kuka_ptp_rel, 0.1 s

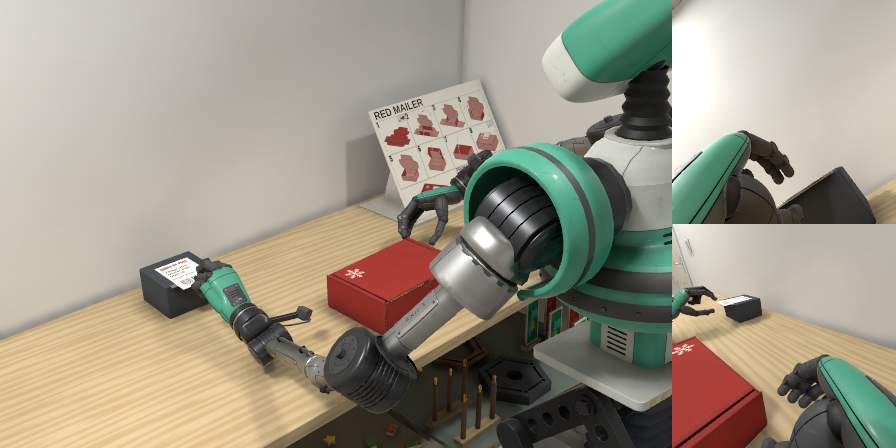R joints 79 25 -105 37 -15 53 133, 616 -102 883, -30 59 -75, 82 56 11, 48, tips 15 16 124, 21 78 126, 4 78 126, -12 79 122, -27 81 109. L joints 26 37 -32 63 66 36 -20, 669 383 902, 92 10 -38, -38 -4 -93, 29, tips 15 -25 124, 24 -69 125, 6 -70 125, -10 -40 66, -22 -39 60. Torso joints 298. Base. Camera -586 912 1644, 76 -50 -42, -56 -83 -3

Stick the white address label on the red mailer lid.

R: PTP_REL {A1 0.03, A2 0.06, A3 -0.01, A4 0.15, A5 -0.02, A6 -0.08, A7 0.03}
R: GRIP(47.6)
L: PTP_REL {A1 0.12, A2 -0.01, A3 -0.09, A4 -0.21, A5 -0.11, A6 0.06, A7 0.20}
